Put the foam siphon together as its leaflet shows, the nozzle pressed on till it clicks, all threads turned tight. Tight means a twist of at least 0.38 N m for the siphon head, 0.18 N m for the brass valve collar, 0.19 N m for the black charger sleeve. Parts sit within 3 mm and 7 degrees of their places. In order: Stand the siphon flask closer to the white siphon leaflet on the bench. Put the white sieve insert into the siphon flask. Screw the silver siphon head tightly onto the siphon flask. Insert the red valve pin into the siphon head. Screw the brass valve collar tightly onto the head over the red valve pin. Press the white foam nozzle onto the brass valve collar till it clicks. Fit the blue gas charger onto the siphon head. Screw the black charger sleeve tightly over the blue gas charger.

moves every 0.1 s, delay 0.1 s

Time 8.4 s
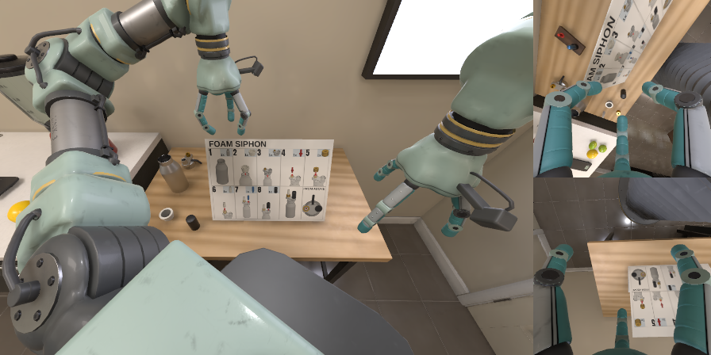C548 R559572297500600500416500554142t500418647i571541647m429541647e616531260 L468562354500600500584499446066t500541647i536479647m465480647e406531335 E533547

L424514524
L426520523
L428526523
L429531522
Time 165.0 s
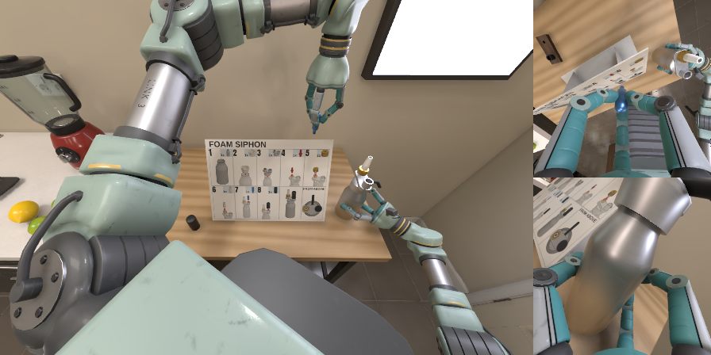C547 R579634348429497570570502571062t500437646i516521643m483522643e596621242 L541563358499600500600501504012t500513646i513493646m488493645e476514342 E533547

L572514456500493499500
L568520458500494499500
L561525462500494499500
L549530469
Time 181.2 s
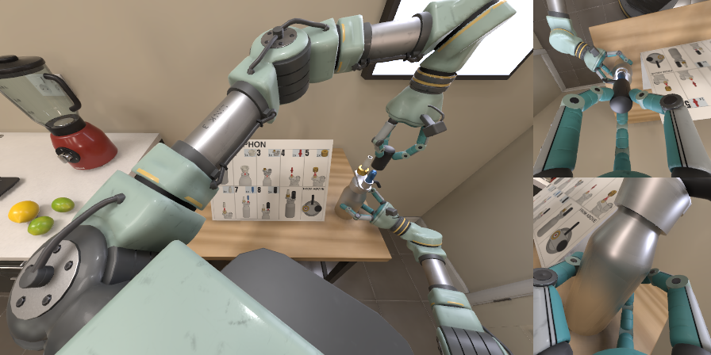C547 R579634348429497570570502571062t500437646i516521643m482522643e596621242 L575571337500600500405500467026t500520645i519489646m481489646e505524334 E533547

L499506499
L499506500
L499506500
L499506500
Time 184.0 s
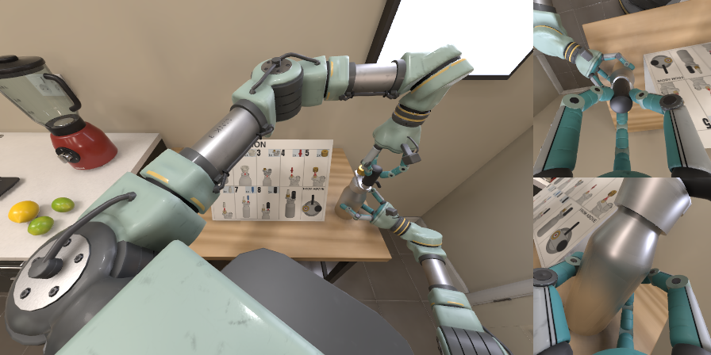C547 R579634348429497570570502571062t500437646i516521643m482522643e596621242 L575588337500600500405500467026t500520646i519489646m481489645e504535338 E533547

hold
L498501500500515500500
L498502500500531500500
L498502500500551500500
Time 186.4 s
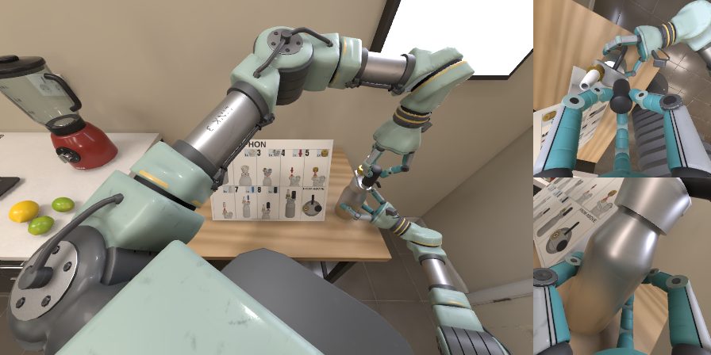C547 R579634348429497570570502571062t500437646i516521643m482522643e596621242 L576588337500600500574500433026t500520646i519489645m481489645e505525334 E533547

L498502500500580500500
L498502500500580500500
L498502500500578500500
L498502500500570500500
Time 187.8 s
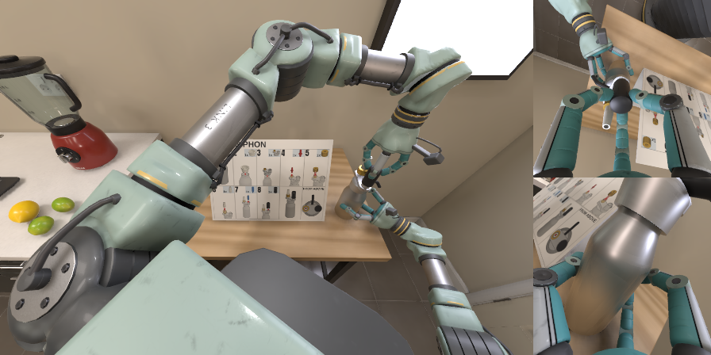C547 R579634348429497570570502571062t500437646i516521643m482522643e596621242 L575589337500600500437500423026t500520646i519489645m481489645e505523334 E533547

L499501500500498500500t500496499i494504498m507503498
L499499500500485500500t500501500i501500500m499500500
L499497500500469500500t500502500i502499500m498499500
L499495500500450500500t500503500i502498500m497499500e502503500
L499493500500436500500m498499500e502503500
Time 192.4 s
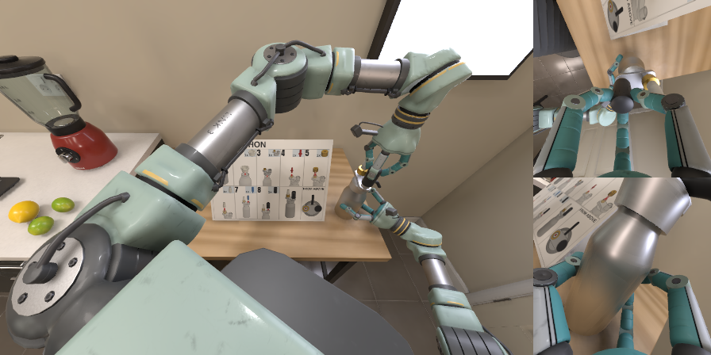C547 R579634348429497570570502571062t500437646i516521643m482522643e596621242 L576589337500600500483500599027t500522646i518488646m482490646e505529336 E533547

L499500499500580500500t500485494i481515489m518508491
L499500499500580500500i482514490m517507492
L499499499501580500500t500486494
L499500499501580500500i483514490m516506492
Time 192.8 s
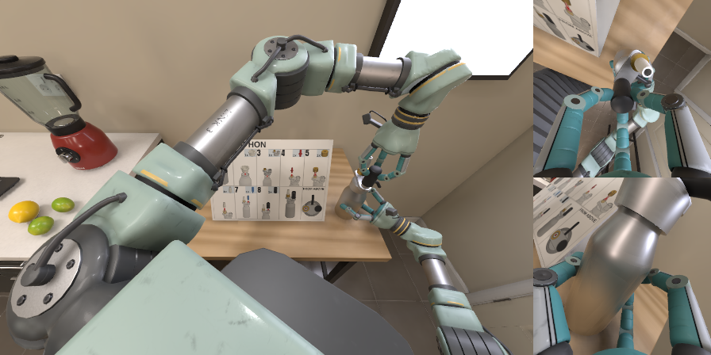C547 R579634348429497570570502571062t500437646i516521643m482522643e596621242 L575589337501600500565499576026t500522646i518488646m482490646e505527335 E533547

L499500499501580500500
L498500499500580500500
L498500500500580500500i482515489m517507492
L498499500500580500500t500484493i479516487m519509490
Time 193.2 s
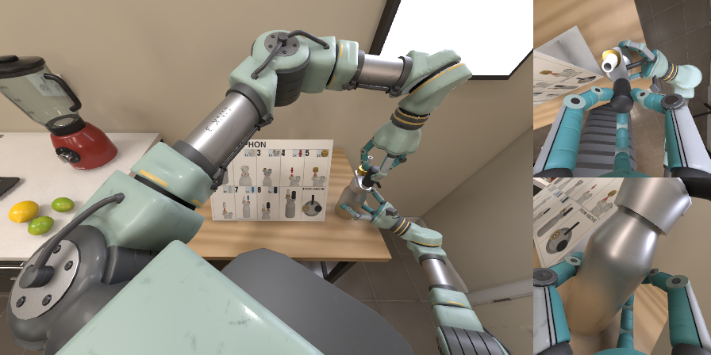C547 R579634348429497570570502571062t500437646i516521643m482522643e596621242 L575589337501600501600499499026t500522646i519488646m482490646e504526335 E533547

L499499500500580500500t500482492i477517486m521510489
L499499500500580500500t500481491i476518484m522510488
L499500500500580500500
L499500500501580500500t500483493i479516487m520509490
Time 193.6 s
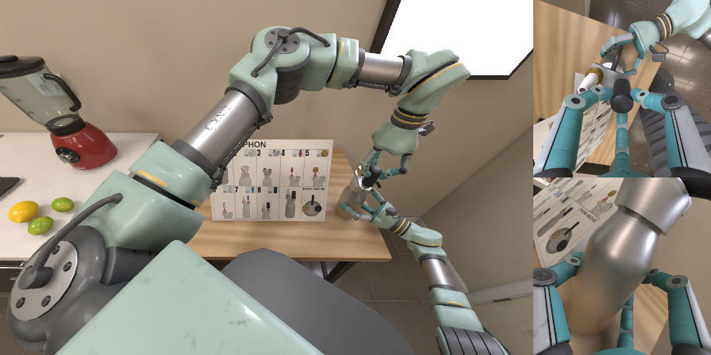C547 R579634348429497570570502571062t500437646i516521643m482522643e596621242 L575589337501600500564499423026t500521646i519489646m483490646e504524334 E533547

L499500500501580500500t500485494i481515489m517508492
L499499500501578500500t500486494i482515489m516507492
L499500500500570500500t500484493i479516487m519509490
L499500500500559501500t500486494i481516489m517507492
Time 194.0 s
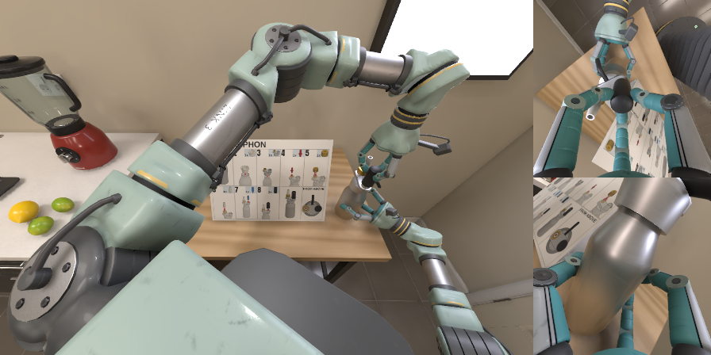C547 R579634348429497570570502571062t500437646i516521643m482522643e596621242 L575589337501600500472500404026t500522646i519489646m482490646e504523334 E533547

L499500499500540500500t500487495i483515490m515506493
Lt500485493i480516488m517508491
L499499499500509500500t500483492i478517486m520509489
Lt501481491i476518484m522511488
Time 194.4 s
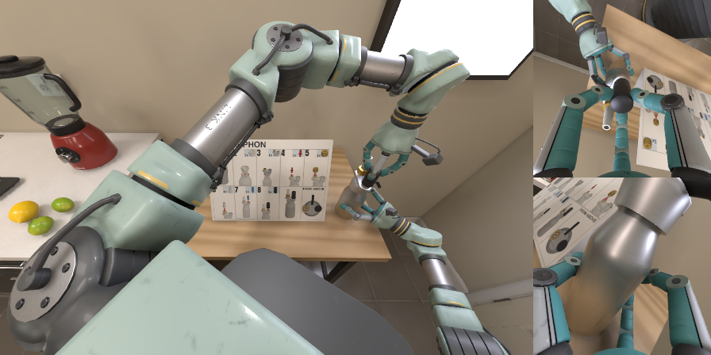C547 R579634348429497570570502571062t500437646i516521643m482522643e596621242 L575589337501600500435500424026t500522646i519489647m483489646e505523334 E533547

hold
hold
Lt500486494i482514490m516508492
L498498499500498500500t500495498i493505497m506503498
L499496499500485500500t500501500i501500500m499500500
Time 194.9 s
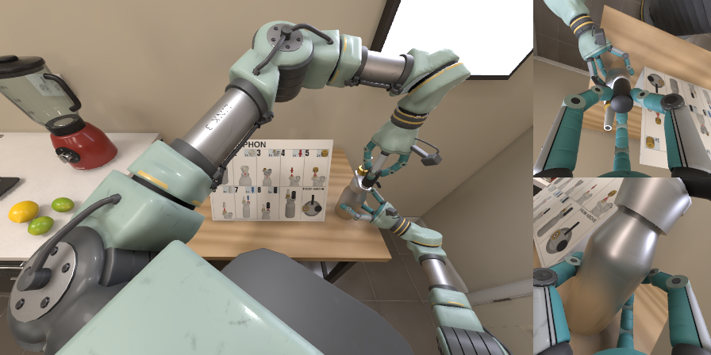C547 R579634348429497570570502571062t500437646i516521643m482522643e596621242 L575589337500600500434500425026t500521646i519489647m483489646e505523333 E533547

L499494499500469500500t500502500i502499500m498499500
L499492499500449500500t500503500i502499500m497499500
L499490499500435500500t500503500i502498500
L498492500500426500500m498499499e500503501
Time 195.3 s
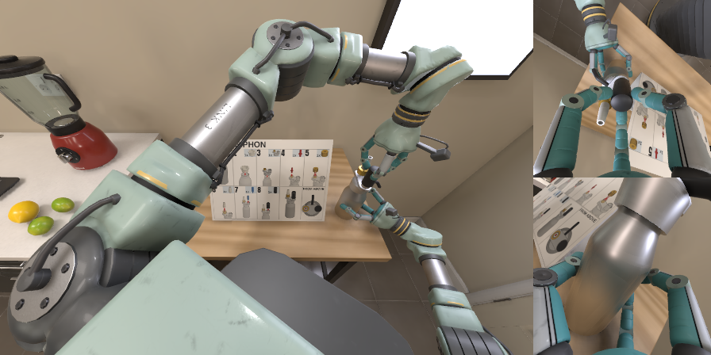C547 R579634348429497570570502571062t500437646i516521643m482522643e596621242 L575588337500600500464500407032t500524646i522488647m480487646e505523333 E533547

L498494500500423499500
L498497500500421499500i501499500
L499498500500421499500t500501500m498499501
L499499499499420500500
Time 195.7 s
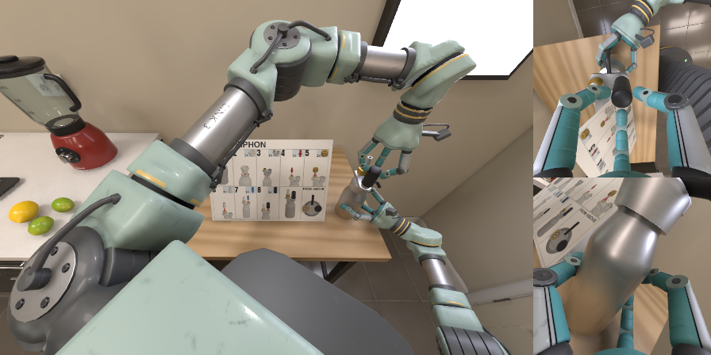C547 R579634348429497570570502571062t500437646i516521643m482522643e596621242 L575586337501600500545500411036t500526646i523486647m478487646e504523334 E533547

L499499499499420500500t500501500
L499499499499420500500
L499499500500420500500
L499499500500420500500
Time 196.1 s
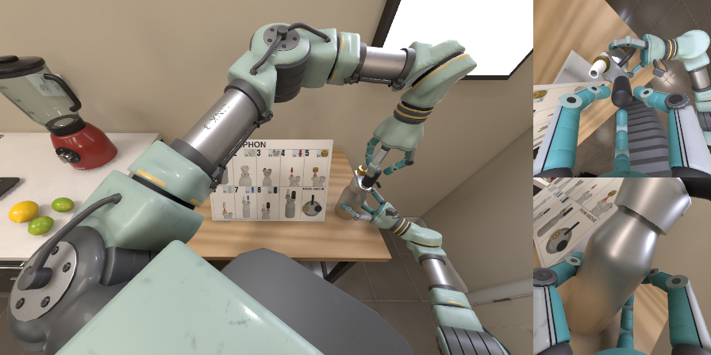C547 R579634348429497570570502571062t500437646i516521643m482522643e596621242 L575586337501600500599499488038t500527647i523486647m477486647e504524334 E533547

L498499500500420500500
L498500499500421500500
L499499499500421499500
L499499499500421499500
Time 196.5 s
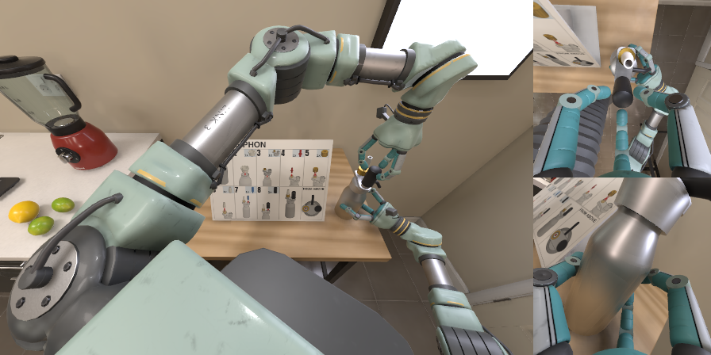C547 R579634348429497570570502571062t500437646i516521643m482522643e596621242 L575586337500600501580499560038t500527647i523486647m477486647e504524334 E533547

L499499500500420499500e502509502
L499499500499420500500
L499499500499420500500
L499499500499420500500
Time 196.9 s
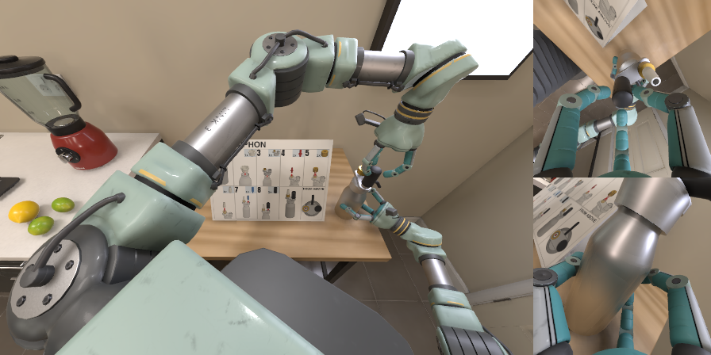C547 R579634348429497570570502571062t500437646i516521643m482522643e596621242 L575586337501600501505499600038t500527647i523486647m477486647e504526335 E533547

L498500499500420500500
L498501500500420500500
L498503500500422500500
L499504500500430499500
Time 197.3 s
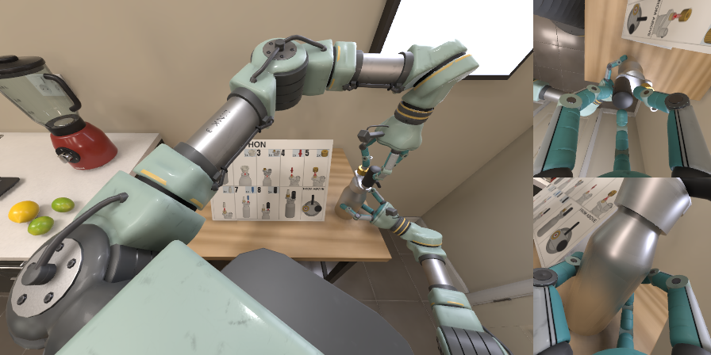C547 R579634348429497570570502571062t500437646i516521643m482522643e596621242 L575586337500600501427499568038t500527647i523486647m477486647e504528336 E533547

L499505499499441499500
L499503500500460500500
hold
L499500500500491500500
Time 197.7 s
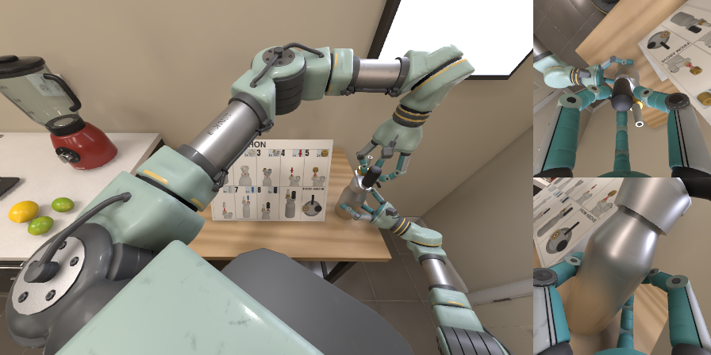C547 R579634348429497570570502571062t500437646i516521643m482522643e596621242 L575588337500600500401500514038t500527647i523486647m477486647e504531337 E533547

hold
hold
hold
L499500499t500496500i496503499m504503500
L499501499500503500500t500495500i495504499
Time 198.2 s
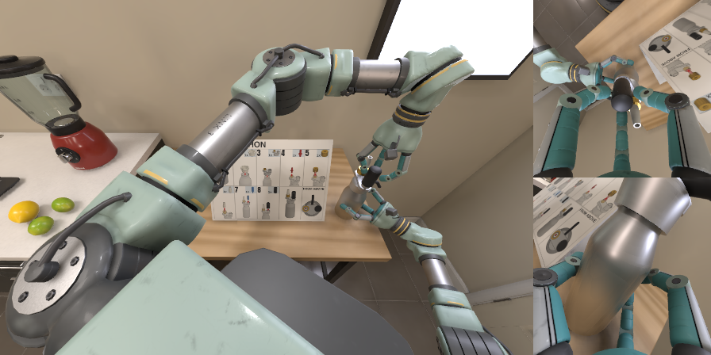C547 R579634348429497570570502571062t500437646i516521643m482522643e596621242 L575588337500600500400500510037t500527647i523486647m477486647e505531337 E533547

L498501500500515500500m504503500
L498500500500531500500t500495500i496503500m505503500
L498500500500550500500t500497499i497502499m505502498
L498500500500565500500t500490496i488508494m514507493
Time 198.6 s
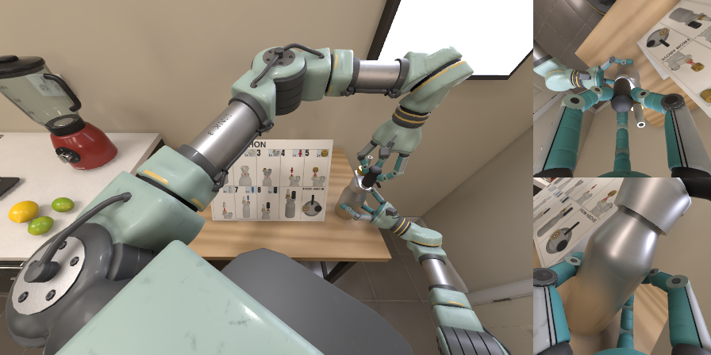C547 R579634348429497570570502571062t500437646i516521643m482522643e596621242 L575588337500600500407500536029t500522647i519488647m480489647e504531336 E533547

L499500500500574500500t500483492i479513488m522512487
L499500500500578500500t500481491i477514486m525514485
L499499500500579500500t500482491
L499499500500580499500m524513486
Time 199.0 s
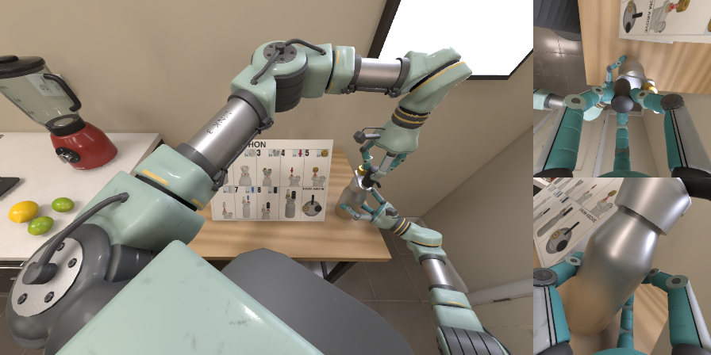C547 R579634348429497570570502571062t500437646i516521643m482522643e596621242 L575589337500600500453500588026t500521646i518489646m481489646e504529336 E533547

L499499500500580499500
L499499500500580499500
L499499500501580500500
L499499500501580500500
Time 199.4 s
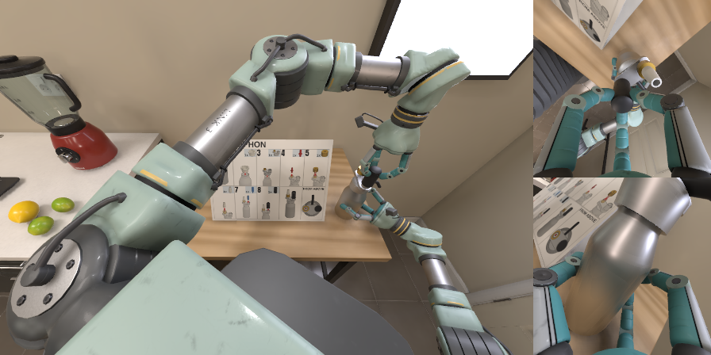C547 R579634348429497570570502571062t500437646i516521643m482522643e596621242 L575589337501600500547500588026t500521646i518489646m481489646e504527335 E533547

L499499500501580500500
L499499499500580500500
L499499499500580500500
L499499499500580500500
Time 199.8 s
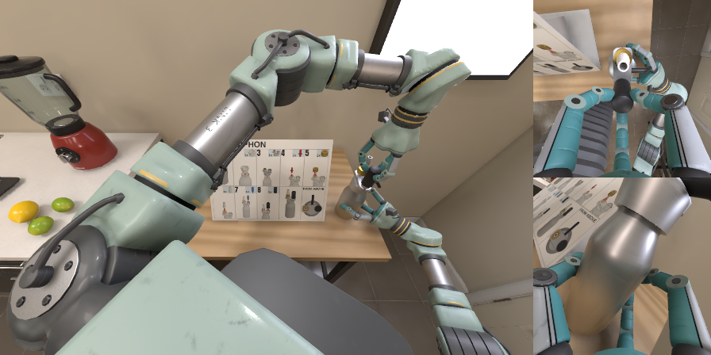C547 R579634348429497570570502571062t500437646i516521643m482522643e596621242 L575589337500600500598500521026t500521646i518489646m481489646e504525335 E533547

L499499499500580499500
L499499499500580499500
L499499499500580500500
L499499499500580500500
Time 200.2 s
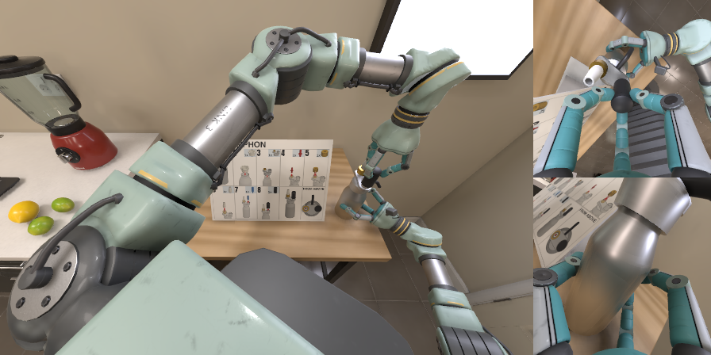C547 R579634348429497570570502571062t500437646i516521643m482522643e596621242 L575589337500600499579499438026t500521646i518489646m481489646e505524334 E533547

L499499499500580500500
L498499499500580500500
L498499499500580500500
L498499499500578500500
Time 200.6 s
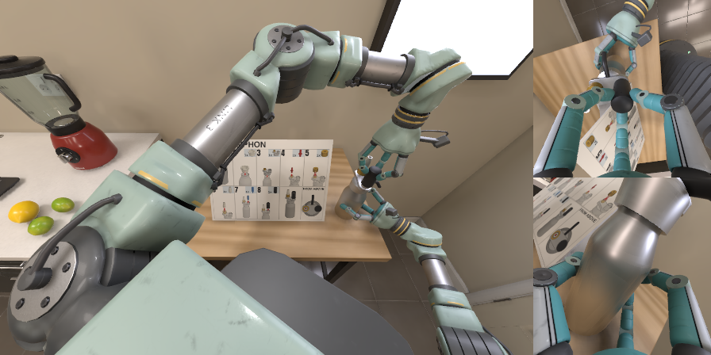C547 R579634348429497570570502571062t500437646i516521643m482522643e596621242 L575589337500600499514500401026t500521646i518489646m481489646e505524333 E533547

L498499500500571500500
L498499500500559499500
L498499500500540499500
hold
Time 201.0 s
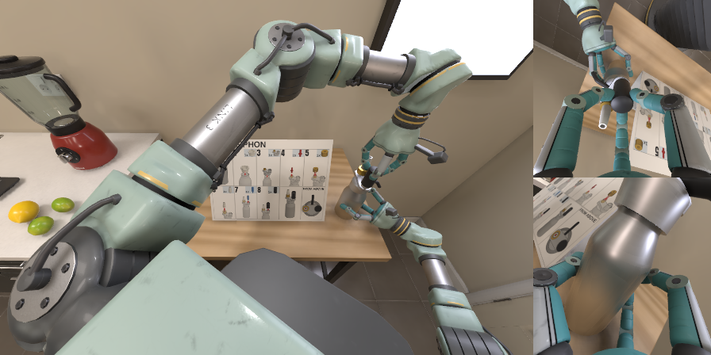C547 R579634348429497570570502571062t500437646i516521643m482522643e596621242 L575589337500600500443500418026t500521646i518489646m481489646e505523333 E533547

hold
hold
hold
hold
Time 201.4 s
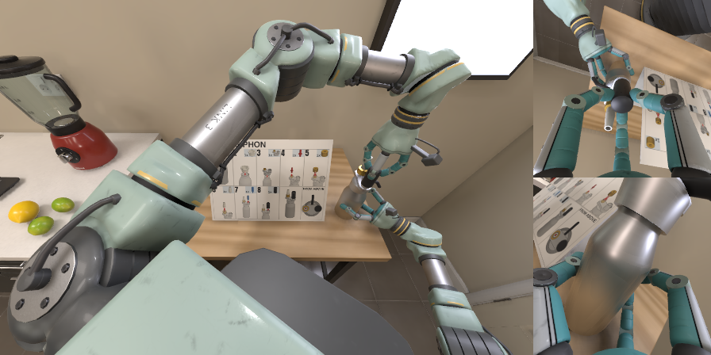C547 R579634348429497570570502571062t500437646i516521643m482522643e596621242 L575589337500600500433500426026t500521646i518489646m481489646e505523333 E533547

L499498500t500487494i483510490m518511490
L499497500500498500500t500495498i494504497m506504497
L499496500500487500500t500501500i501500500m499500500
L498494500500472500500t500502500i502499500m498499500
L498492500500455500500t500503500i502498500m497498500
L498491500500442500500t500503500i502498500
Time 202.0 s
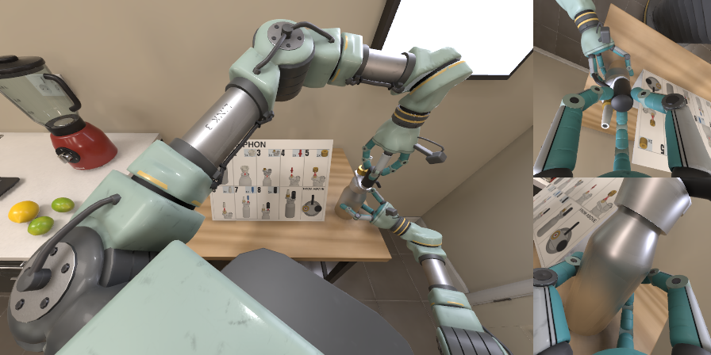C547 R579634348429497570570502571062t500437646i516521643m482522643e596621242 L575588337500600500453500412032t500524646i521489646m479488646e505522333 E533547

L499493500500434500500e502504500
L499496500500431500500i502499500
L499498500500429500500t500501500m499500500
L498499500499429500500t500501500
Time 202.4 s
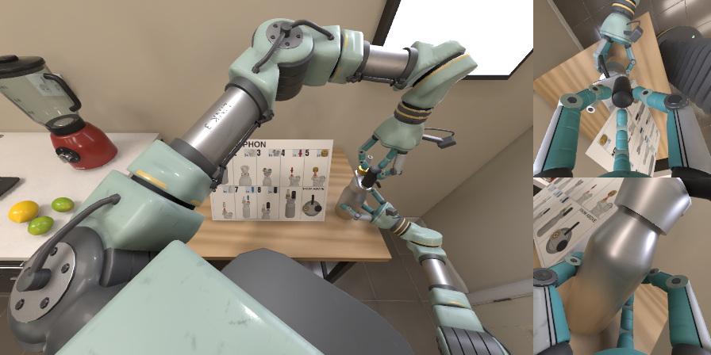C547 R579634348429497570570502571062t500437646i516521643m482522643e596621242 L575586337500600500524500403036t500526646i523487646m477486647e505523333 E533547

L499499500499429500500i501499500m499500500
L499499500500429500500t500501500
L499499499500429500500
L499500499500429500500
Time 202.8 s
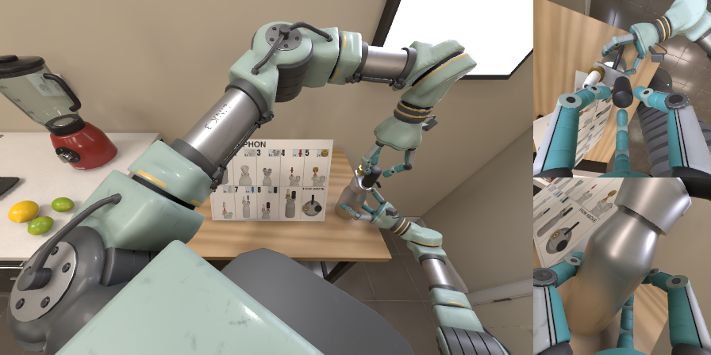C547 R579634348429497570570502571062t500437646i516521643m482522643e596621242 L575586337500600500585500448038t500527646i523486646m476486647e505523334 E533547

L498501499500429500500
L498503500500430500500
L498504499500437500500
L499505499500447500500
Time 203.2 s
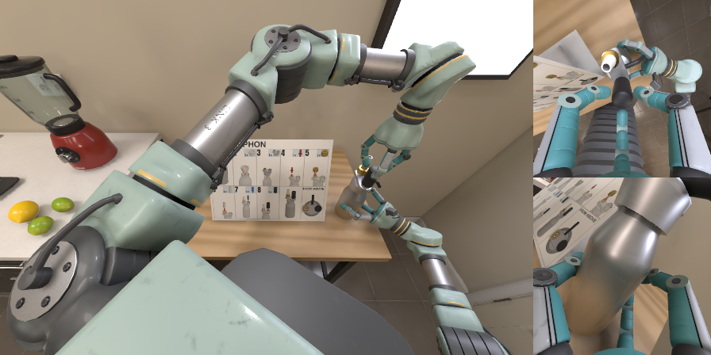C547 R579634348429497570570502571062t500437646i516521643m482522643e596621242 L575587337500600500599500512038t500527646i524486646m476486647e504524334 E533547

L499504499500464500500
hold
hold
hold
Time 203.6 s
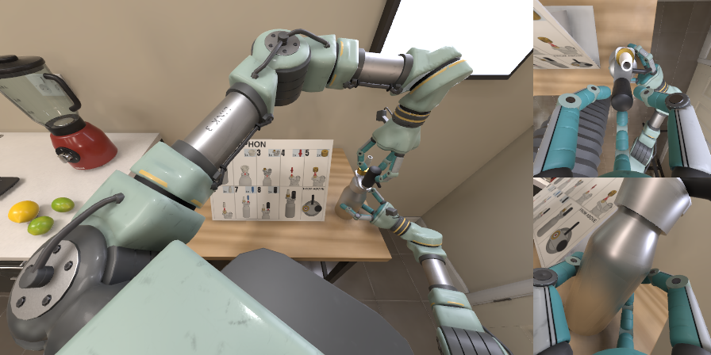C547 R579634348429497570570502571062t500437646i516521643m482522643e596621242 L575588337500600500587500550038t500527646i524486646m476486647e504525335 E533547

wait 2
Lt500496500i497502500m504502500
L499500500500502500500t500495500i496502500
L499500500500512500500i496502500m504502500
L499500500500525500500t500495500i496503500m504503500
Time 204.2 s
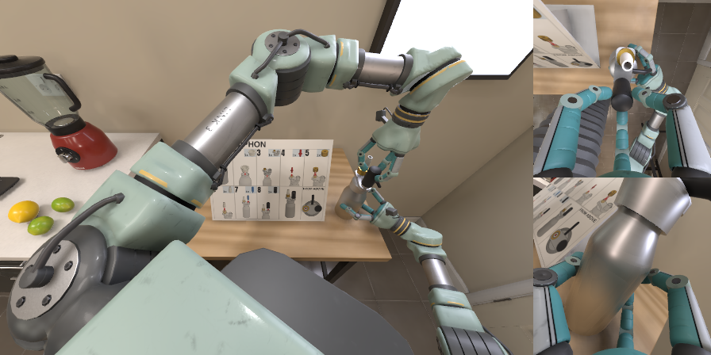C547 R579634348429497570570502571062t500437646i516521643m482522643e596621242 L575588337500600500587500549032t500524646i521488646m479488647e504526335 E533547

L498500499500540500500t500498500i496503500m501500500
L498500499500552499500t500497499i496503498m505502498
L499500499500559499500t500490495i487508493m515507493
L499500499500562500500t500483492i480512488m522511488
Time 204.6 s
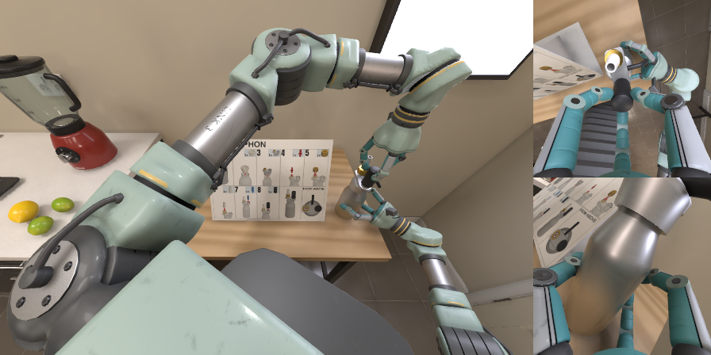C547 R579634348429497570570502571062t500437646i516521643m482522643e596621242 L575589337501600500600499508029t500523647i519488647m480489647e504525335 E533547

L499500499500563500500t500486494i484510491m518509491
L499499499500563500500
L499499500500557500500i485511491
L498499500500549500500t500487494
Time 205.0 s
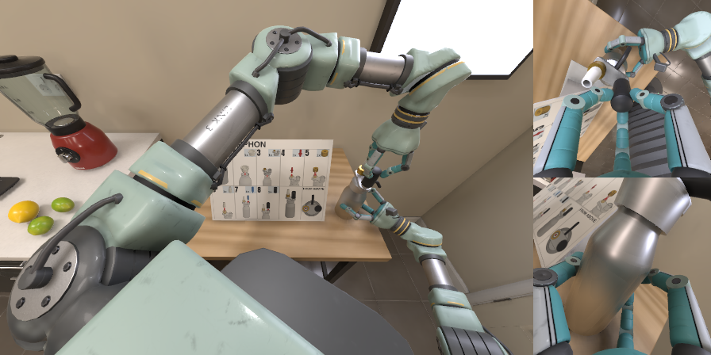C547 R579634348429497570570502571062t500437646i516521643m482522643e596621242 L575589337500600499582499443027t500521646i518488646m481490646e505524334 E533547

L498499500500541500500i484512491m518509491
L499499499500536499500t500486494
L499499499500531499500t500486493i483512490m519509490
L499499499500528500500t500485493m520509490
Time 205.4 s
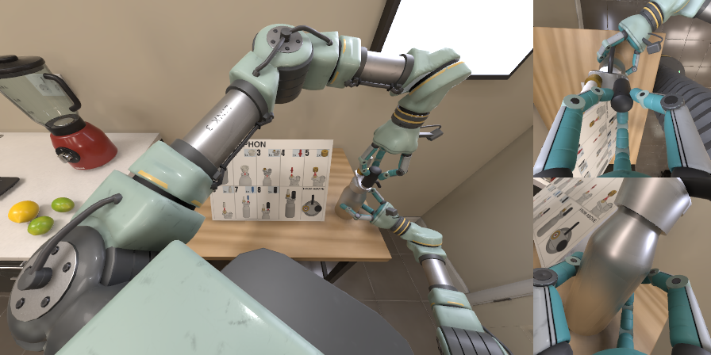C547 R579634348429497570570502571062t500437646i516521643m482522643e596621242 L575589337500600499549499413027t500521646i518488646m481490646e505524334 E533547

L498499500500526500500i482513490
L499499499500524500500i482513489m520510489
L499499500500523500500t500484493i481514489m521510489
L498499500500523500500
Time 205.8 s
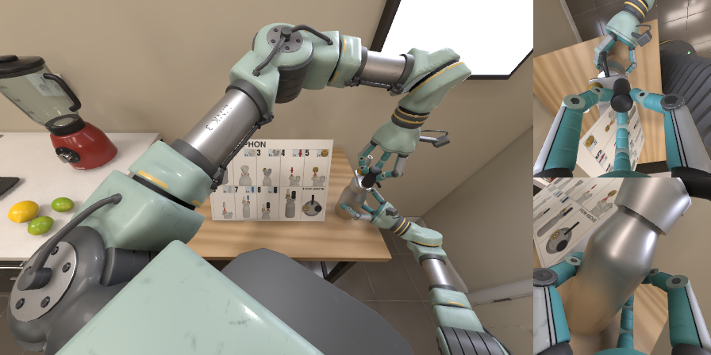C547 R579634348429497570570502571062t500437646i516521643m482522643e596621242 L575589337500600499519499402026t500521646i518488646m481490646e505524334 E533547

L498499500500523500500t500484492i481514488m522511488
L499499499501522500500
L499499499501522500500t500483491i479515487
L499499499500522500500m522511487
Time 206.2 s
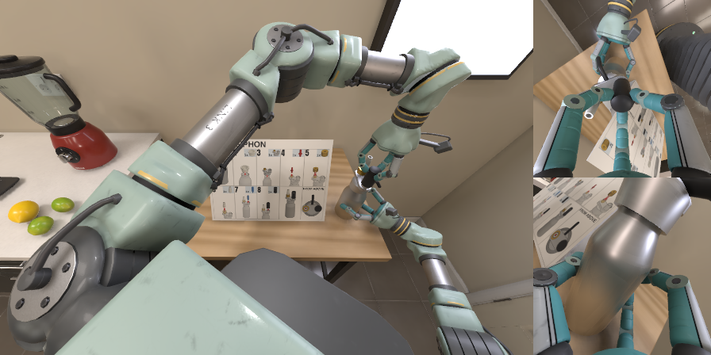C547 R579634348429497570570502571062t500437646i516521643m482522643e596621242 L575589337500600500497500400026t500521646i518489646m482490646e505523334 E533547

L499499500500523500500t500482492m523511487
L499499500500523500500
L499499500500523499500
L499499499500522499500
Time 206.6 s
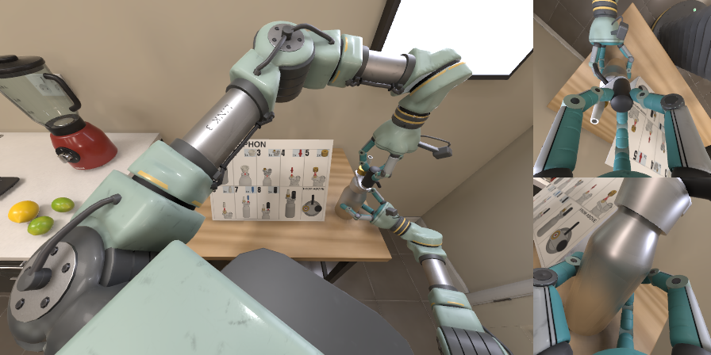C547 R579634348429497570570502571062t500437646i516521643m482522643e596621242 L575589337500600500469500405026t500521646i518489646m482490646e505523333 E533547

L498499499500522500500
L498499499500523500500
L499499499500526500500
L499499500500527500500
